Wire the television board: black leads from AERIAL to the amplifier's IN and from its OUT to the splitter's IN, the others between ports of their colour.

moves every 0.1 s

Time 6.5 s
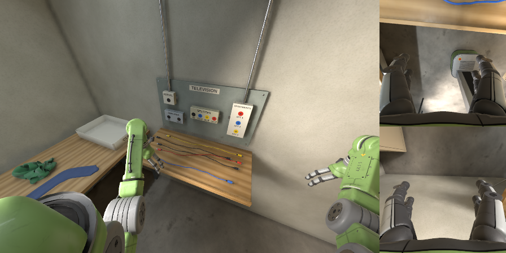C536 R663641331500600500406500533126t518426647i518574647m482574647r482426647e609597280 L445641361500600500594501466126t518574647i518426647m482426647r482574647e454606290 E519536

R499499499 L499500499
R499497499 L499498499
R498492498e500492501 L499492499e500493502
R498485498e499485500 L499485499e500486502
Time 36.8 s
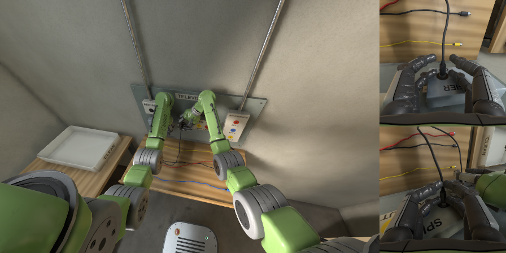C548 R491642382451587508415450519000t519493646i518508648m482513645r482489645e537611305 L461658388487599505403486520024t519520646i518480646m482480647r482520647e461615312 E509548

R501500499t499504495i500488491m500487494r500512494 L500481489511502498500
Rt499489500i500509499m500505501r500493501 L493483483510501498500
R501499499t500487501i500513499m500508501r500490501 L485489480507500497500
R501499499500500500500t500486502i500515501m500508501r500490501 L472496481502496496500
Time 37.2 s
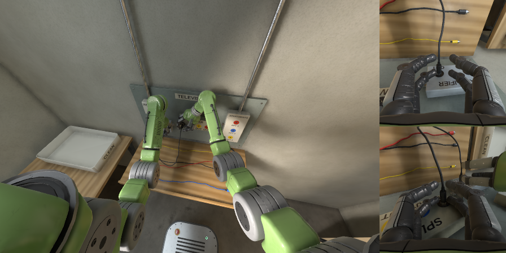C548 R491642381451587509415450519018t518482646i518516646m482518646r482482646e537612304 L457652381491598518403487518024t519520646i518480646m482480647r482520647e458622300 E509548

Rt500494501i500508501r500494501 L461499483499490494500
Rt500499500i500502500m500501500r500499500 L451504489498481492500
Rt500502500i500499500r500501500 L448509495498474491500
R501499498 L451518502499469491500
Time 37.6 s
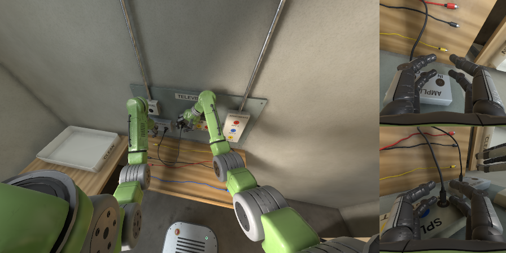C548 R491642381451587508415450519025t518479647i518521646m482521647r482479646e537612303 L437655377498599514401499489024t519520646i518480646m482480647r482520647e449623298 E509548

R502498497501501500500 L458526506499466491500
R505492494504503499500 L470533509499465493500
R508485489508504499500 L482536510499465494500
R511482484510505498500 L494538511499465495500
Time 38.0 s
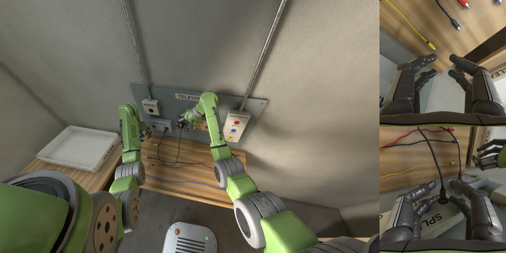C548 R493638378453586517416450519024t518480647i518520646m482521647r482480646e538616299 L426669381502599511418508443024t519520646i518480646m482480647r482520647e443626301 E509548

R513486479509505498500 L501538513498465496500
R520492477506504496500 L505537514498465496500
R529499477503502494500 L505535513499466496500
R542505476500501491500 L506529510499468497500
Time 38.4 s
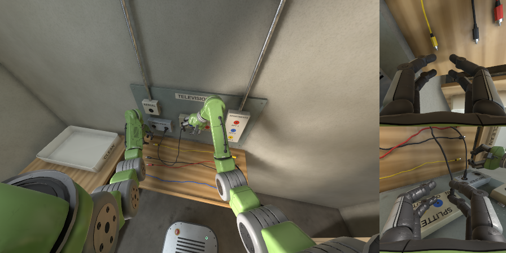C548 R502636370460587527413454519024t518480647i518520646m482521647r482480646e540624291 L426685387504600509456510411024t519520646i518480646m482480647r482520647e442627306 E509548

R553510474499502488500 L508522507499472497500
R560517475499506487500e515516479 L508512503499480498500
R562524477499512488500e515520477 L506505499500489499500
R564531483497519489500e514520478 L504500498500495500500
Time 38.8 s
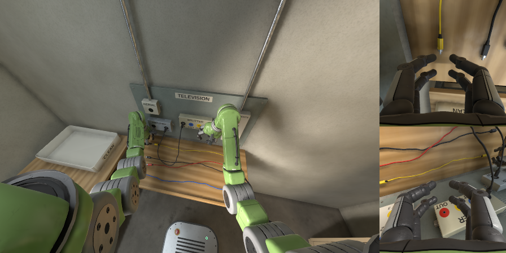C548 R527643360478593530410469530024t518480647i518520646m482521647r482480646e546630281 L429689388504600508480509402024t519520646i518480646m482480647r482520647e442626307 E509548

R566535488495524489500e513517482 L502499498e501499502
R567537491494527490500 Le500495502
R567537493493529492500
R568536493493529496500
